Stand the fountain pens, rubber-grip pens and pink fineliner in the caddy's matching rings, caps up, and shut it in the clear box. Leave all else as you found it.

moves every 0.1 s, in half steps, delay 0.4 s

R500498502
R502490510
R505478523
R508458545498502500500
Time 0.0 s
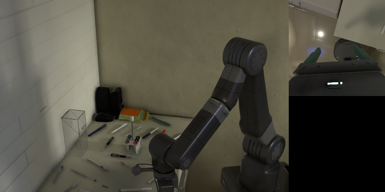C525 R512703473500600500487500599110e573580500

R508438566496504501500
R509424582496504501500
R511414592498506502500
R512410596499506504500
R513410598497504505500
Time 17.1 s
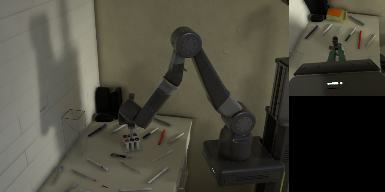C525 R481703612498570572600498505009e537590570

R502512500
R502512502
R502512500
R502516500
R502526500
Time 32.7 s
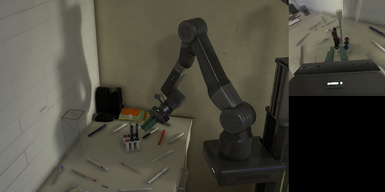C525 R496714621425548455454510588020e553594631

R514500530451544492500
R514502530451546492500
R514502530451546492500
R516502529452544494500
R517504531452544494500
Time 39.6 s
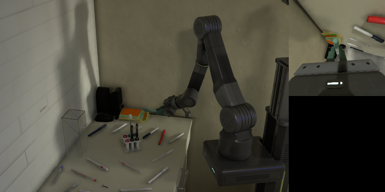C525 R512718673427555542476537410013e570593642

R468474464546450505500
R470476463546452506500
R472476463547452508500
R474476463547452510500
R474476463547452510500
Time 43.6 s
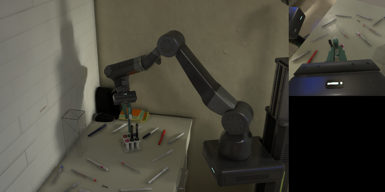C525 R478701622521570432405498470013e527605617

R502514498
R502512498
R502510498
R504512499
R502520500
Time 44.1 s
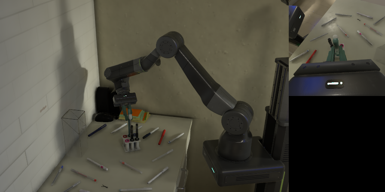C525 R478704623521570432405498470013e526606617

R502532500
R502542498
R503546497
R502540500
R502530500
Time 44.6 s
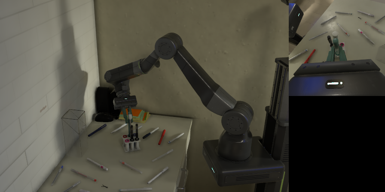C525 R478708623520570432405498470013e524608618

R502514500
hold
hold
hold
hold
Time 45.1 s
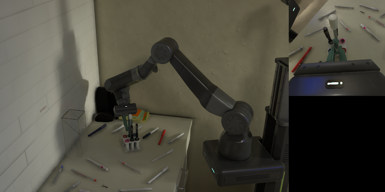C525 R478718623521570431405498470013e520614620

hold
hold
hold
hold
hold
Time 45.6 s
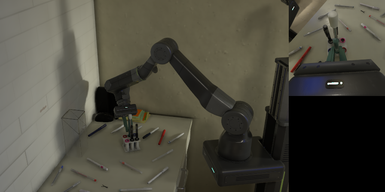C525 R478719623520570432405498470013e520614620

hold
hold
R504498499500500500510
R504498499500500500506
hold
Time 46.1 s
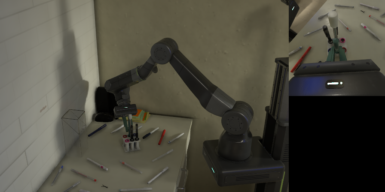C525 R478719623520570432405498470013e520614620

R502498498
hold
hold
hold
hold
hold
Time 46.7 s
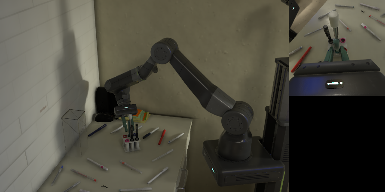C525 R478719623521570432405498470020e520614620

hold
hold
hold
hold
hold
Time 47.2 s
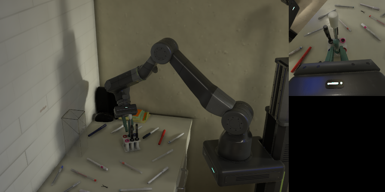C525 R478719623521570432405498470019e520614620

hold
hold
hold
hold
hold
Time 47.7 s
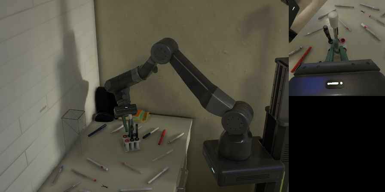C525 R478719623521570432405499470019e520614620

hold
hold
R500496502
R497482513
R491468526502498502500
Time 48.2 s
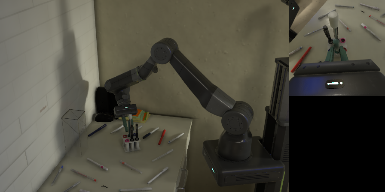C525 R478719623521570432405499470019e520614620

R477462536515494503500
R462464533532490505500
R454480506547486508500
R452500477556482513513
R454514455562480513500
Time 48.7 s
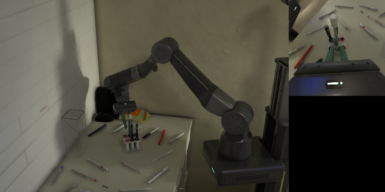C525 R476715627521571433405498469019e521614621

R457518444563480515500
R462520435561480518500
R467524429561482520500
R471524422559482526500
R476524415556480531500
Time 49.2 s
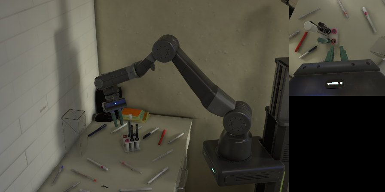C525 R464713624520595476410508456026e521607605

R479524412549478537500
R481526410543476538500
R485522411532476536500
R488522413526476533500
R489520421519476533500
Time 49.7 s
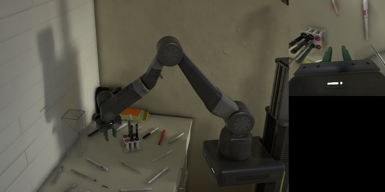C525 R455720604498595530416515448032e522601579

R492518426514476530500
R496514442509480523500
R498510460504484518500
R498506482
R499500496
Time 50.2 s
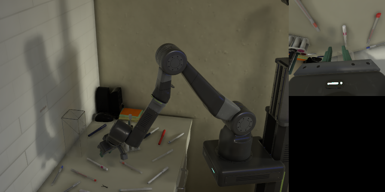C525 R451725583465580548425506434032e523603562

hold
R502498502
R501500504
R492510512500498500500
R482520520500494500500
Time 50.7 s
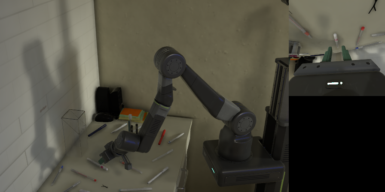C525 R450727574450573546432500426032e521606559

R477530525
R475532526500496502500
R478530523
R483524518
R486518513
R490514508500500500500
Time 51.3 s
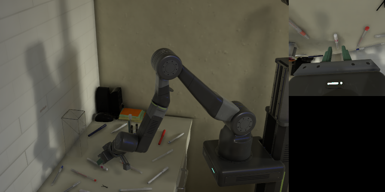C525 R447731577449573545434500425032e518609562

R495508505
hold
hold
R500500502500500500468
hold
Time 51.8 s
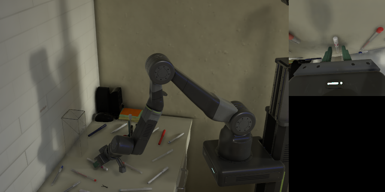C525 R442738581448572545435500424032e512615565

hold
hold
R502500502
hold
hold
hold
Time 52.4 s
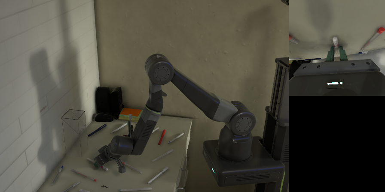C525 R441738582448572545435500424009e512615566

R502476502
R502452502498504502500
R506436507495522515500
R509440512491542526500
R510448516489552535500
R512458518490556539500
R512464520490554541500
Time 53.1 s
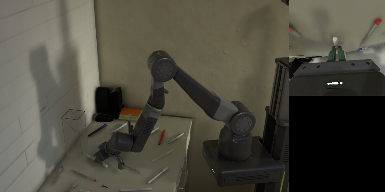C525 R441732582447572546433498426008e514612566

R512466520490552541500
R515468521489552543500
R514470519489552545500
R514472519491552545500
R516474519491550545500
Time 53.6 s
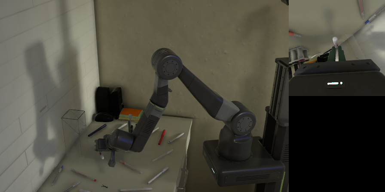C525 R444721586451561562413469461008e519608561

R518474519492548547500
R519474521492548547500
R519476521492550547500
R518476519494550546500
R520478518494548548500
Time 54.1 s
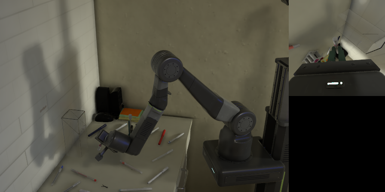C525 R448713592462549579429430509008e519609558

R520478518494548548500
R522478518494548548500
R522478518496548548500
R522478518496548548500
R520480516496548548500
